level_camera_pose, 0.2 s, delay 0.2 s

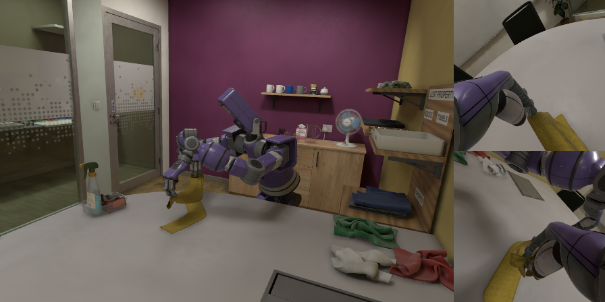R -142 449 1384, 1 100 -3, 30 -3 -95, 0, tips 13 48 121, 23 57 125, 3 59 126, -13 52 122. L -219 448 1109, 0 100 0, 62 0 79, 0, tips 12 -52 119, 21 -47 123, 4 -58 126, -12 -49 122. Base. Camera 617, 1 22 97, 100 -4 0
R464612596501600497530497405000t500500500i500500500m500500500r500500500 L445612527500600500562500579000t500500500i500500500m500500500r500500500 B500500500

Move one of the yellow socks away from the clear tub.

Rt507528484i496479490m502485493 L445612527500600500561500579000t508477486i499515491m501516492 B471541500
